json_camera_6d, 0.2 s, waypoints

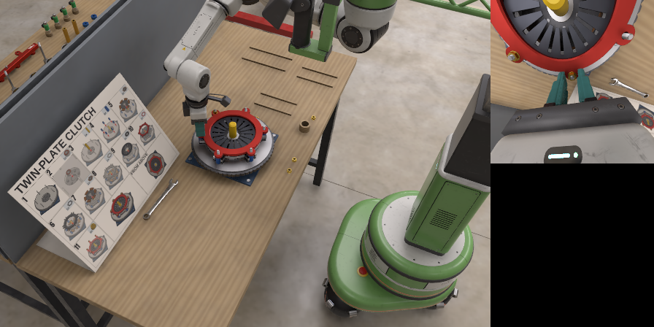R -146 -111 1536, 0 62 78, 11 78 -62, 23. Base. Camera 1250, 0 -62 -79
{"arm": {"position": [-0.146, -0.111, 1.536], "rotation": [0.994, -0.085, 0.073, 0.112, 0.779, -0.617], "gripper": 0.023}, "base": [0.000, 0.000, 0.000]}

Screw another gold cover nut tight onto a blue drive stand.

{"arm": {"position": [-0.145, -0.110, 1.536], "rotation": [0.904, -0.334, 0.268, 0.428, 0.709, -0.561], "gripper": 0.000}, "base": [0.000, 0.000, 0.000]}
